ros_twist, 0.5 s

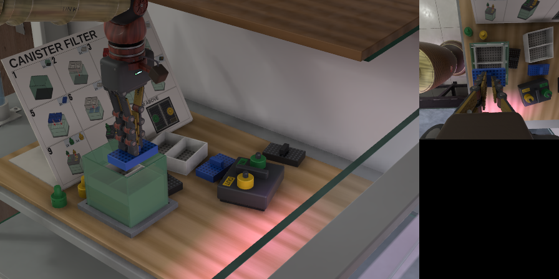R 515 140 1035, 0 1 -100, 97 23 0, 11. Base. Camera -44 -833 1681, 53 69 -50, 79 -61 0

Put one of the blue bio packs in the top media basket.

twist: {linear: {x: 0.007, y: 0.004, z: -0.085}, angular: {x: 0.03, y: 0.01, z: 0.00}}
gripper: {position: 0.000}
cmd_vel: {linear: {x: 0.000, y: 0.000}, angular: {z: 0.000}}
